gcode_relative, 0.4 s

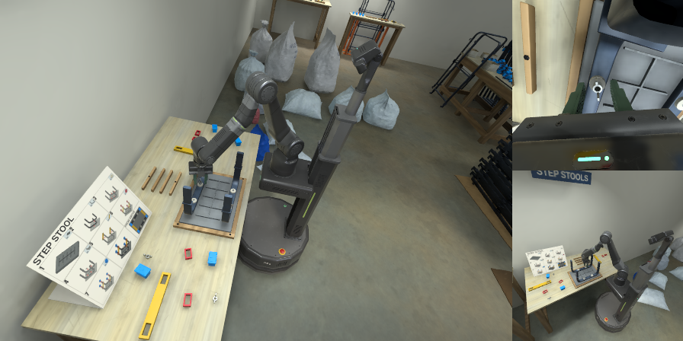R 469 252 68, 0 0 -100, -94 -35 0, 40. Base. Camera 225 1137 1047, -1 -73 -68, -98 -13 16

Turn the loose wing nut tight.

G91 G1 X7.9 Y29.0 Z8.7 A-0.1 B0.0 C6.0 S39.7
